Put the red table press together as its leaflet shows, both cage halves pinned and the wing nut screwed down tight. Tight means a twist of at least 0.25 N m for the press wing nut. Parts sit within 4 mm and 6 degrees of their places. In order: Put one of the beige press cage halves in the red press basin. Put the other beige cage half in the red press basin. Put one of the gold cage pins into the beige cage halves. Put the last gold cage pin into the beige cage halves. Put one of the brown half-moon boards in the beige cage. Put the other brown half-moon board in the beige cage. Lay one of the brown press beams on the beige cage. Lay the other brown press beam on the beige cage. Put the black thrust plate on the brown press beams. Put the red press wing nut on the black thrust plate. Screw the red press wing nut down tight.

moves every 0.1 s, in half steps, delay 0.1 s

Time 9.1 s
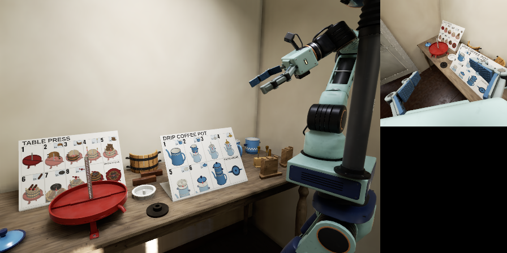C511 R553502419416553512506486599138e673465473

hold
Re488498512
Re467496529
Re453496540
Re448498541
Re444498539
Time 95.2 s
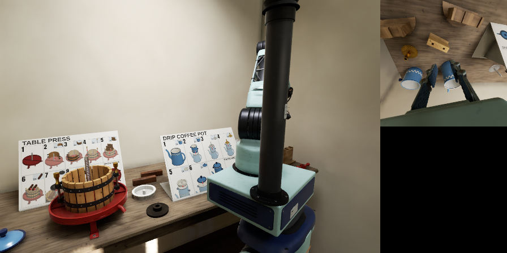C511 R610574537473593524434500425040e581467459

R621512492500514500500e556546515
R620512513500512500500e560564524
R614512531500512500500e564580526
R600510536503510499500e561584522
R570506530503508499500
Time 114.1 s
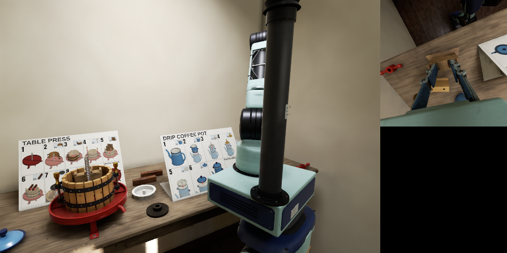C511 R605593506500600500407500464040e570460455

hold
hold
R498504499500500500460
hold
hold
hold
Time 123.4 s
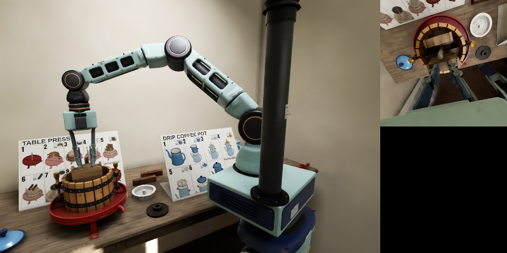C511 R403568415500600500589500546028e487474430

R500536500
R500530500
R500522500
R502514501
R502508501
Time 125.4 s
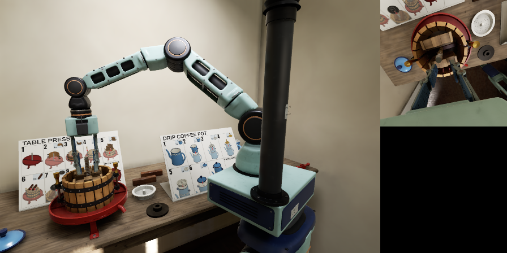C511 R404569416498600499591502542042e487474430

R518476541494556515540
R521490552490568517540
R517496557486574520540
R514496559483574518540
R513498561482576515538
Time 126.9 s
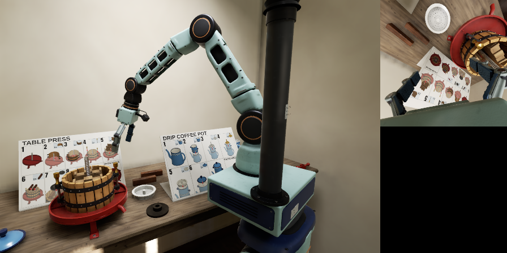C511 R420565465469595507485503401138e512456430

R534504560496578500500
R540504554499576502500
R550504546502574501500
R556504535503570502500
R550504525504556500500
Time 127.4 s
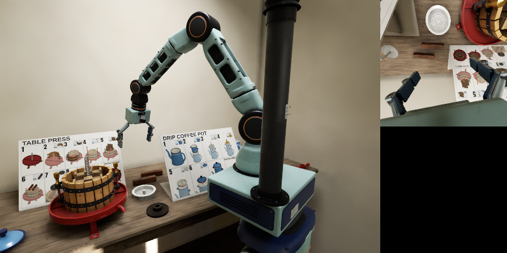C511 R433567480481595525419499441138e510455422

R537502515503540499500
R524502507503522499500
hold
R500500500500502500500
hold
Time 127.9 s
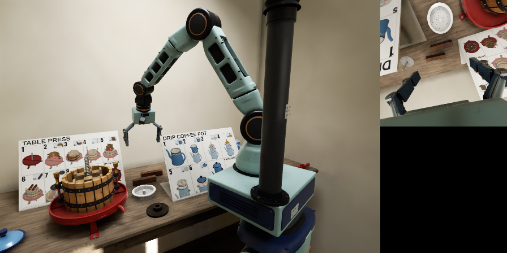C511 R438567482486594530409499458138e509454419

R500502500
hold
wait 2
R503500499
R504498498
R505498499499498502500
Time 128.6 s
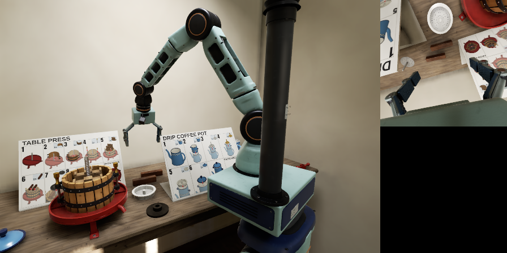C511 R438567482486594530409500458138e509454419

hold
hold
hold
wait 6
R500498500
hold
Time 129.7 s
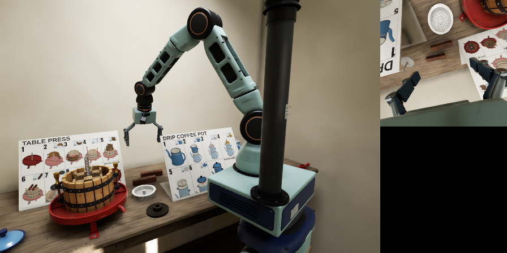C511 R439567482485595529410499457138e510454420

R500498500501500503500
hold
R502500501500500500500
hold
hold
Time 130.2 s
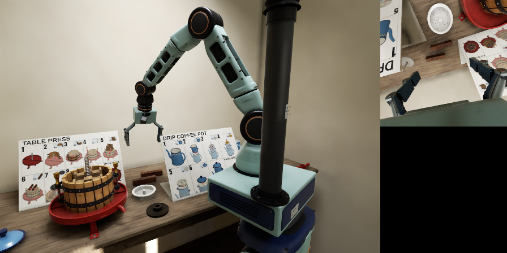C511 R439567482484594529410498457138e511453419

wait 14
R497514501
R499532502
R498554503
R498570503
R497580505
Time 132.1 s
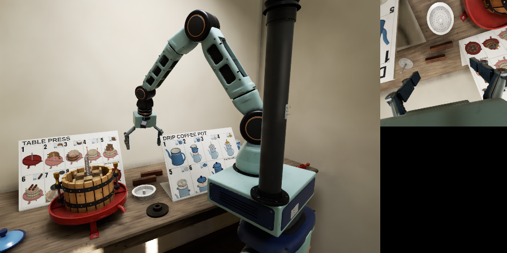C511 R439573482484594529410498457138e507455421

R497582505
R497578505
R499580506499500502500
R499582506
R496580507
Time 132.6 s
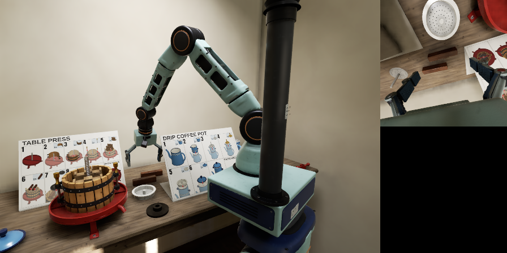C511 R438596484484595529410498457138e495465426

R494572510
R493560512
R496544511
R495534509
R496524507
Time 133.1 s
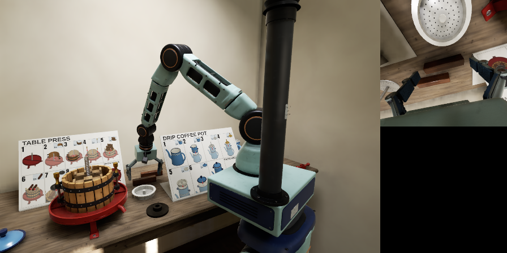C511 R436614487484595529410498457138e486477432

R497512505
R499504502
hold
hold
R500500500500500500460
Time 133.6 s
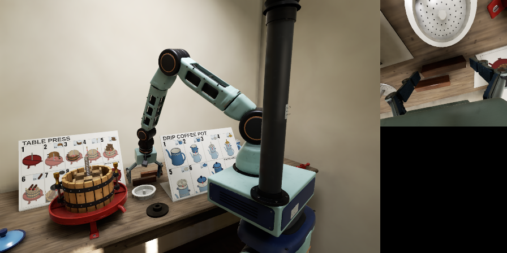C511 R436617488484594529410498457138e484479433

R500500500500500500460
R500500500500500500460
R500500500500500500460
R500500500500500500460
R500500500500500500490
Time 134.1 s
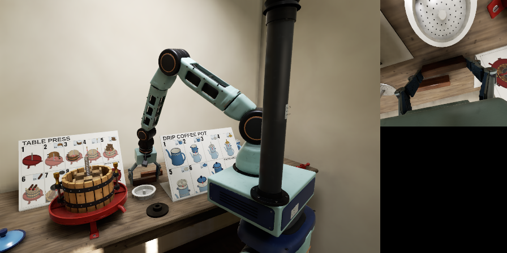C511 R436617488484594529410498457119e484479433

R500498500500500500490
R500490500500500500490
R500476500
R500444500
R500418500
R501422498
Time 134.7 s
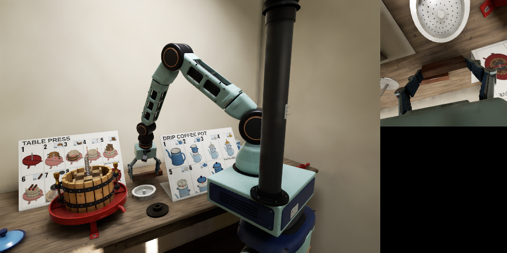C511 R436608488484594529410497457119e487475432

R500446500
R499474502
R500492500
hold
hold
R491490495500496500500
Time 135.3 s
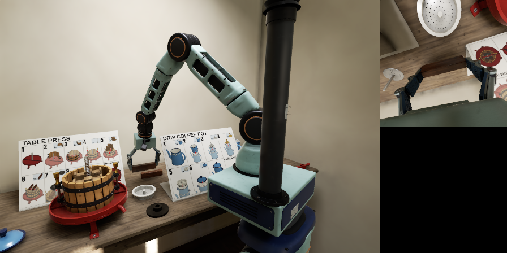C511 R436599488484594529410498457119e493468429

R479480488500488500500
R465458470498476499500
R454442452498464499500
R453430437498456499500
R454426429497452501500
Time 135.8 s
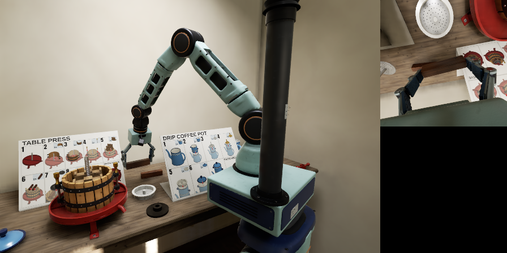C511 R427588479479595524421498439119e500463428

R456426425499450502500
R458426422500450500500
R456424418500448500500
R452422416500446500500
R452428420501448498500
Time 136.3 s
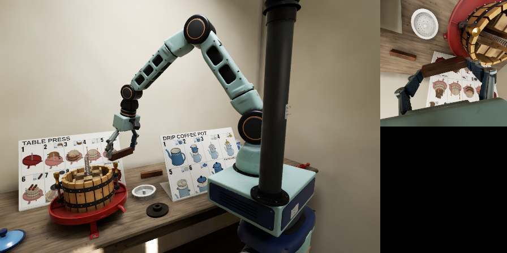C511 R415567458470595512459498409119e509456426

R449432421499448497500
R443442412500442493500
R437454407502438489500
R435472406503438488500
R440490409501440487500
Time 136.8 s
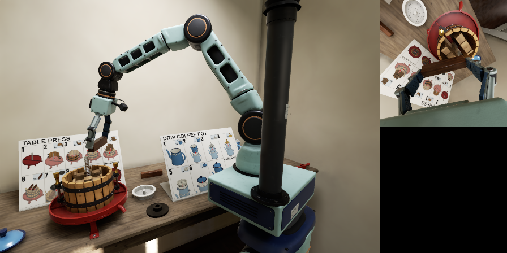C511 R402552437473596499507500400119e504459426

R454518429500452488500
R467544450499466490500
R480570472500480493500
R491584488499492497500
R498568496
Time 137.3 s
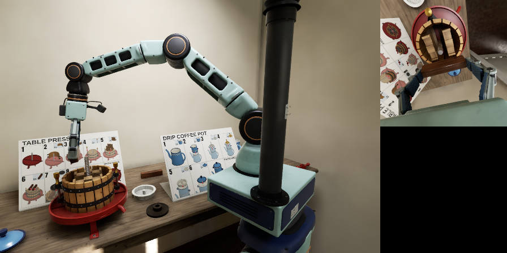C511 R391562419487599491546498411119e485475426

R502540501
R502516501
hold
hold
hold
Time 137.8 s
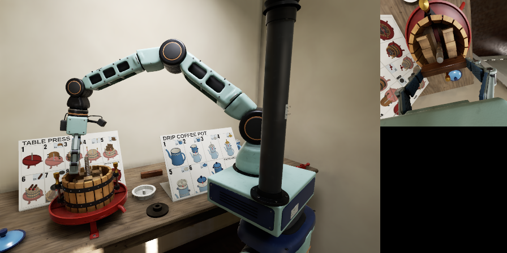C511 R391570419486599490546498411119e485476427

R500500500
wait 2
R502502501
R504504500
R506506501502500501500
R507508504
R507510504
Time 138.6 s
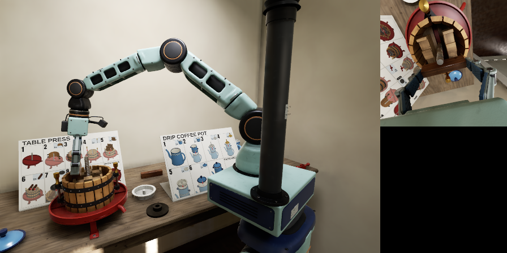C511 R392571419486599491546498411119e485475427

R507508504
R508508502500502500500
R506508501
R502508501
R499510502
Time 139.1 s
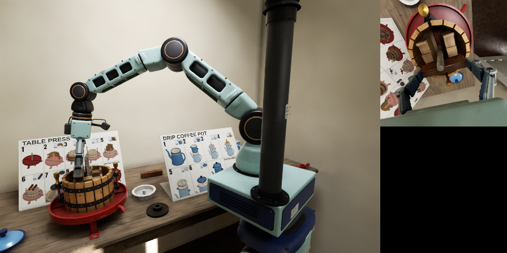C511 R393574420486599491545499411119e486475427

R497508501
R497504498
R497500498499500502500
R498500499496500511500
R503502502492500518500
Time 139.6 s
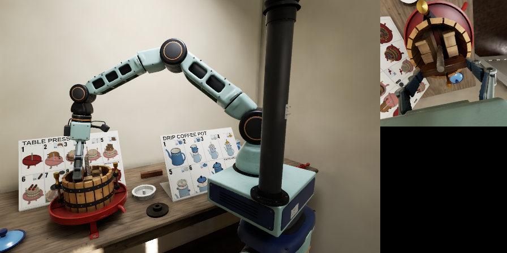C511 R392575420484598491545499411119e485476427

R506502501489500522500
R506504501490500517500
R503506502495500509500
R502508501
hold
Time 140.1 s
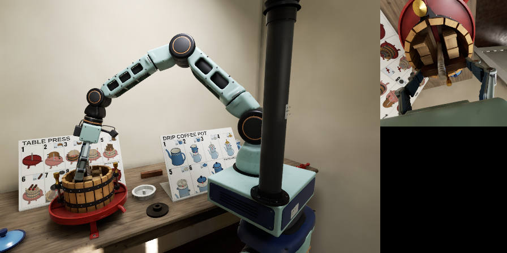C511 R393577420471594484545499411119e492471433

hold
R500502500500500500519
hold
hold
hold
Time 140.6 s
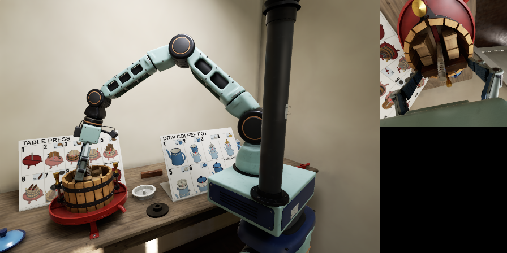C511 R394577420471594484545499411135e492471433

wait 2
R500498500
R502494501
R505486503
R510470506
R517458515500500500460
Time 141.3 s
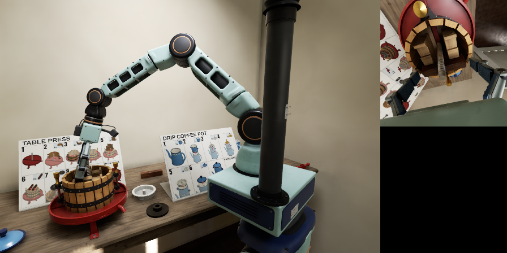C511 R394575421471594484545499411138e494469433

R528454531500500500460
R539456551500500500460
R551466575500502500460
R561474594500502500460
R562482604498502499460
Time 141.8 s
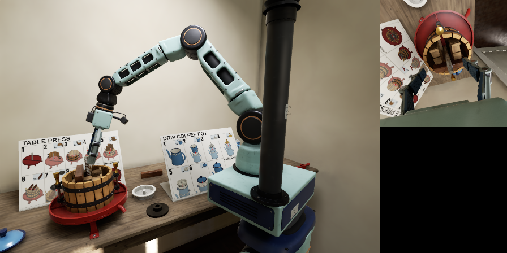C511 R405564435470594485544500410095e507461438

R559484609499502497460
R553486611501502498471
R549486610500502500500e537502540
R548486607500504500500e535506539
R550486604
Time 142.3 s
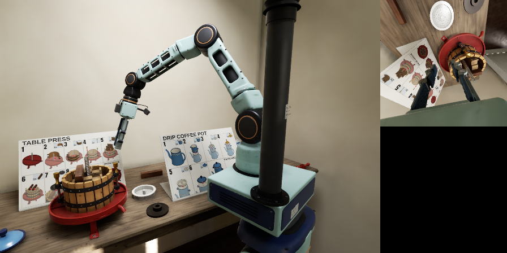C511 R418559461470594485542499409044e517460446

R558486602
R564486603500502500500
R571486605500504500500
R574494599
R570516586501502498500
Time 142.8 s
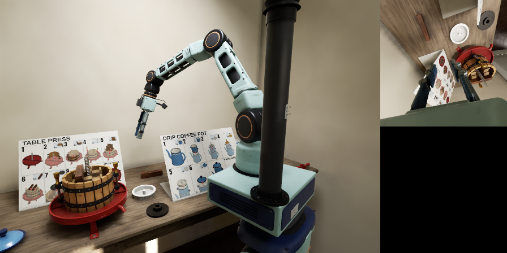C511 R435555490469594486540499408044e527462454

R557546569501502498500
R544580552500502500500
R534604537
R526612527
R521610524503502499500
